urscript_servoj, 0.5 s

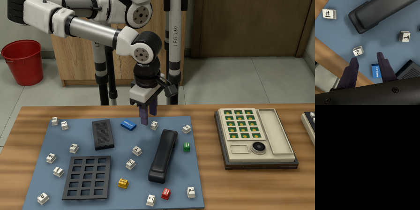R joints 59 106 -87 130 -75 81 11, 602 49 71, 1 1 -100, 86 -52 0, 38. Torso joints 572. Base. Camera 1336 58 725, -77 2 -64, 2 100 0
servoj([1.0334, 1.8586, -1.5161, 2.2680, -1.3168, 1.4180, 0.1984])
rq_move(168)
set_torso([0.572])
set_base([0.000, 0.000, 0.0000])

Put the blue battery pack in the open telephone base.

servoj([1.2309, 1.8360, -1.5495, 2.3514, -1.3635, 1.3951, 0.2033])
set_base([0.000, 0.000, 0.0001])
